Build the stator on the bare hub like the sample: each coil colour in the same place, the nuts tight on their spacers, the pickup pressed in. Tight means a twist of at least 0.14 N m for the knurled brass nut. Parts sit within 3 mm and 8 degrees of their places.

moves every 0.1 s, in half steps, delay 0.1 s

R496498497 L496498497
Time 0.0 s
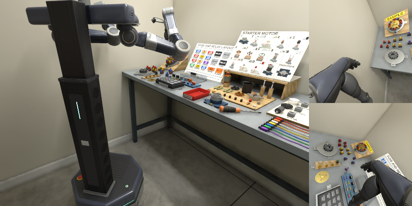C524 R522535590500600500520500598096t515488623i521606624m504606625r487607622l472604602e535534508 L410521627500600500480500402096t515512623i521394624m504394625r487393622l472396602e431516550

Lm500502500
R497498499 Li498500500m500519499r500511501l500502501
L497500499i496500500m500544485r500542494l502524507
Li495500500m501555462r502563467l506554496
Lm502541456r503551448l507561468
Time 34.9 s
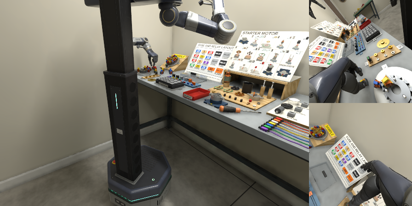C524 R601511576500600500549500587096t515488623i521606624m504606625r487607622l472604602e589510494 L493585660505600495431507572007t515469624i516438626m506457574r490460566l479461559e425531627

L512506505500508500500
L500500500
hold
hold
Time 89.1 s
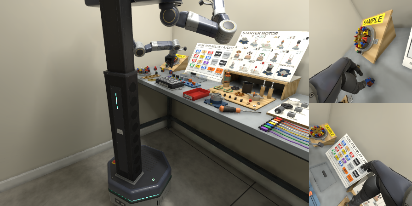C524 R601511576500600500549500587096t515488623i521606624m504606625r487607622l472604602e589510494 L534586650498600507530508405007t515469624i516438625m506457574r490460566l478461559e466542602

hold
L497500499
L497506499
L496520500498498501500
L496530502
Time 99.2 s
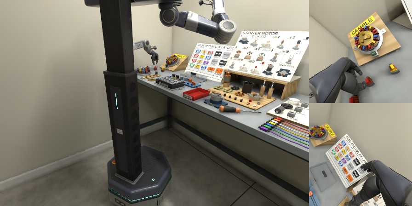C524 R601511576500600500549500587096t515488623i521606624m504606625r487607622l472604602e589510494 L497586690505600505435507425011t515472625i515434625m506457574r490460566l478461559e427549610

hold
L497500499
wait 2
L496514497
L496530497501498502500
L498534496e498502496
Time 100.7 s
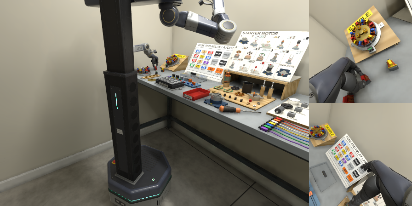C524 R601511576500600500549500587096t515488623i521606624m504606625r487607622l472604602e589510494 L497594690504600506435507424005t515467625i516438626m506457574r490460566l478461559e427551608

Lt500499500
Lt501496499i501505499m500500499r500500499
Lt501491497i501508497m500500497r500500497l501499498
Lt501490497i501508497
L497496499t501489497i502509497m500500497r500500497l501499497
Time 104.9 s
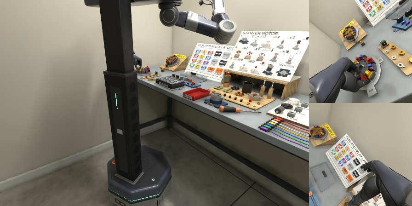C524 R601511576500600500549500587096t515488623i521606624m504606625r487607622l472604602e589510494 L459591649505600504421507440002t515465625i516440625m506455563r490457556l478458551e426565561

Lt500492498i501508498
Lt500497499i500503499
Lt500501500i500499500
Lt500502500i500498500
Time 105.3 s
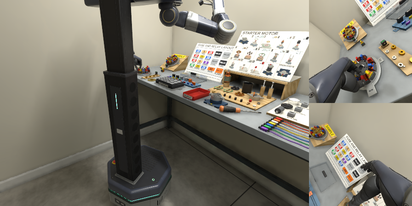C524 R601511576500600500549500587096t515488623i521606624m504606625r487607622l472604602e589510494 L459591649505600504421507439002t515465625i516440626m506455563r490457556l478458551e426565561

Lt501503500i500497500
Lt500503500
Lt500503500m500500502r500501501l500501501
Lr500500503l501503503
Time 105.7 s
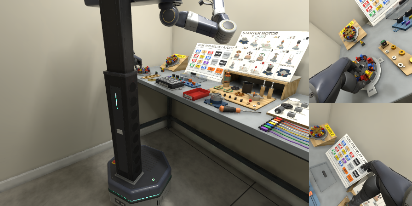C524 R601511576500600500549500587096t515488623i521606624m504606625r487607622l472604602e589510494 L459591649505600504421507440007t515468625i516437626m506455563r490457556l478458551e426565561

Lt500500499i499501500m500501507r500501504l501503504
L497486499t500499500m500501504r500501503l501501505
L498470501m500501507r500503504l500500504
L504460512500486500500m500500505r500502504l500500502
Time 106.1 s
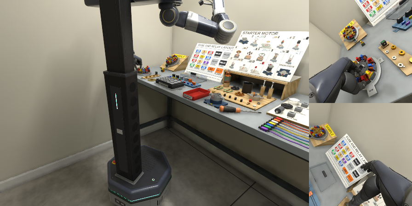C524 R601511576500600500549500587096t515488623i521606624m504606625r487607622l472604602e589510494 L459589649505600504421507440008t515469624i515437626m506456568r490458560l479461555e426565561

L509456527499468498500m500500505r500502503l500500502
L513468540500450500500r500500502
L516488550500438500500r500500502l500500502
L520500553500436500500
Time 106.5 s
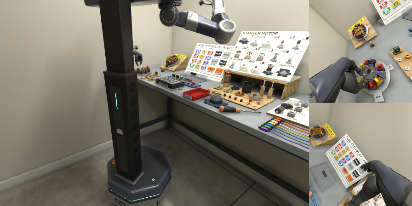C524 R601511576500600500549500587096t515488623i521606624m504606625r487607622l472604602e589510494 L461581654504600505436506423007t515469625i515437626m507457574r490461564l478461558e423565566

L521500555500434500500
L521500555502434499500r500499501l501500501e485488572
L519500555502434499500
L519500555502432499500
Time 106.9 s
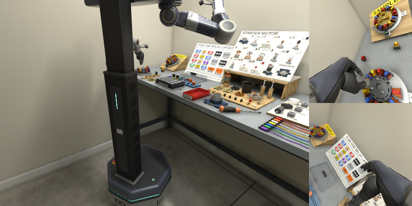C524 R601511576500600500549500587096t515488623i521606624m504606625r487607622l472604602e589510494 L466581667501600506481506402007t515469625i515437626m507457574r490460566l478461559e420563578

L521498555502432499500
L521500559502434499500
L524504566501438497500
L527512572501448497500
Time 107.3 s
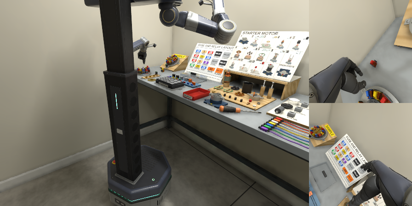C524 R601511576500600500549500587096t515488623i521606624m504606625r487607622l472604602e589510494 L470582680497600506531507405007t515469625i515437626m507457574r490460566l479461560e425557599

L526518574500458500500
L521518559500472500500
L513514540500484500500
L504510521
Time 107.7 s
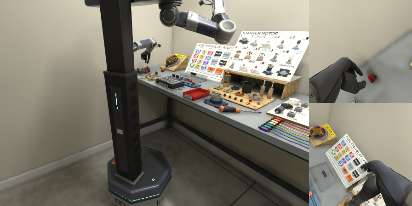C524 R601511576500600500549500587096t515488623i521606624m504606625r487607622l472604602e589510494 L477585695496600505560507420007t515469625i515437626m507457574r490460566l479461560e439544614

L498502505502498499500
hold
hold
L496516500
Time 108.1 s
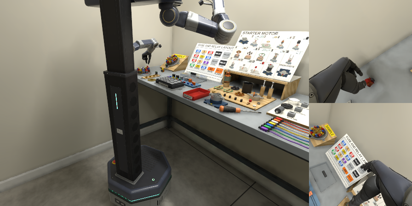C524 R601511576500600500549500587096t515488623i521606624m504606625r487607622l472604602e589510494 L477586698496600506563507422007t515469625i515437626m507457574r490460566l479461560e442542616

L494530501
L495536498
L496532497499500498500t500495500i501505500
L496518497t500494500i501506500
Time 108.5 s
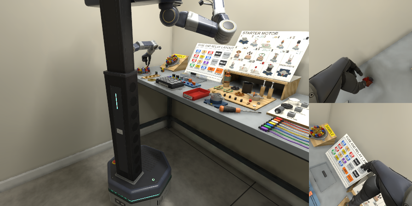C524 R601511576500600500549500587096t515488623i521606624m504606625r487607622l472604602e589510494 L477592698496600506562507422007t515469625i515437626m507457574r490460566l479461560e442543616

Lt500494500i501507500
Lt500494500i500506500
Lt500499499i500504499
Lt501495498i501507497m500500499r500500499l500500499
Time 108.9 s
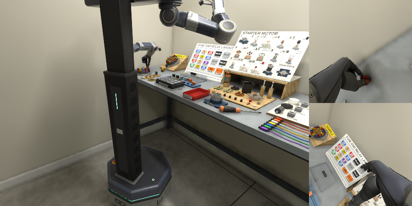C524 R601511576500600500549500587096t515488623i521606624m504606625r487607622l472604602e589510494 L477594698496600505562506422000t515463625i516443627m507457574r490460566l479461560e442543615

L497500499t501491496i502510496m500500497r500500497l500500497
Lt501489497i501508497
L497496499m500500497r500500497l501500497
L497482499m500500497r500500497l501499498
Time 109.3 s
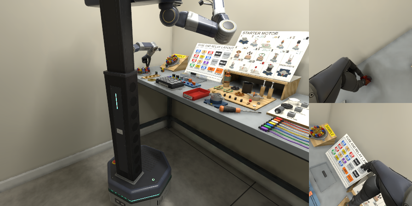C524 R601511576500600500549500587096t515488623i521606624m504606625r487607622l472604602e589510494 L477594698496600505562506422000t515463624i516445626m507456571r490460564l479461557e442543615

L497464499t501491497i501509497m500500497r500500497l501499498
L497438499m500500497r500500497l500500498
L496420496500504500500e487490513
L488430481500526500500m500500497r500500497l500500498
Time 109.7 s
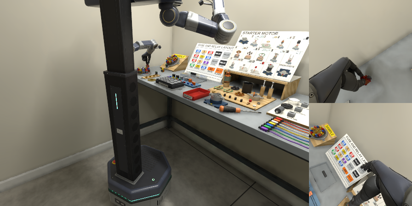C524 R601511576500600500549500587096t515488623i521606624m504606625r487607622l472604602e589510494 L477586698496600505562506422000t515462624i516444626m507456568r490460560l479460555e441542616

L480452465500548500500
L476478456500558500500m500500497l500499498
L475494454500562500500r499499498
L477500453500562500500
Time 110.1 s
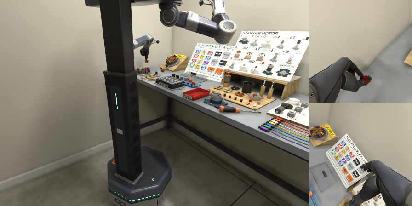C524 R601511576500600500549500587096t515488623i521606624m504606625r487607622l472604602e589510494 L474575692498600506536507407000t515463624i516444626m507456565r491460558l479460553e430549610

L478498455500562500500m500499498r500499499l500499499
L479498457500564500500e455524446
L478500455500564500500r500498499
L476500456500564500500
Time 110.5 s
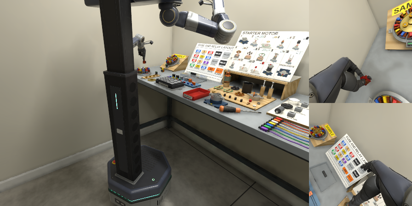C524 R601511576500600500549500587096t515488623i521606624m504606625r487607622l472604602e589510494 L469575682501600507488507401000t515463624i516444626m507455563r490459557l478458551e419557597

L476500456500564500500
L476498456500564500500
L476502456500562500500
L481518462500552500500
